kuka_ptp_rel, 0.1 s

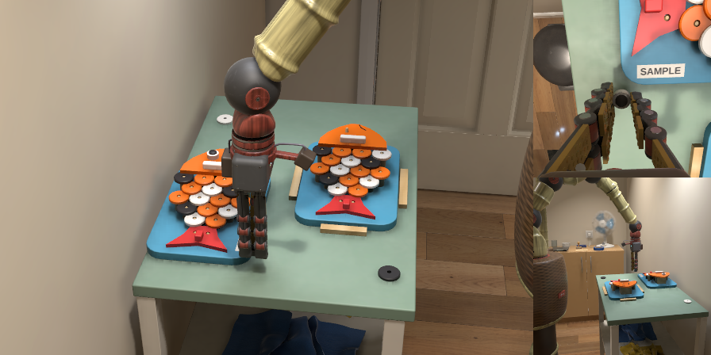R joints -50 34 32 75 0 38 20, 457 494 835, 1 1 -100, 50 -87 0, 19. Torso joints 244. Base. Camera -244 1333 1669, 52 -65 -55, -79 -62 -2

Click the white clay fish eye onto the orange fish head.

PTP_REL {A1 1.69, A2 -2.24, A3 0.65, A4 2.17, A5 0.01, A6 -0.58, A7 -1.70}
GRIP(9.3)
